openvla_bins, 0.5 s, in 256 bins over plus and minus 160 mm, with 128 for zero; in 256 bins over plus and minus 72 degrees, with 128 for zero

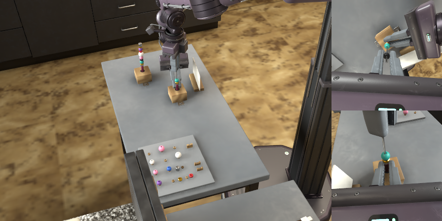R 43 -99 1608, 12 94 -31, -99 11 -4, 9. L 36 -161 1541, 5 74 67, 40 -63 66, 12. Base. Camera 1067, -5 -74 -67

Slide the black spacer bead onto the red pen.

128 128 128 128 128 128 0 129 151 150 128 128 128 54 128 128 128
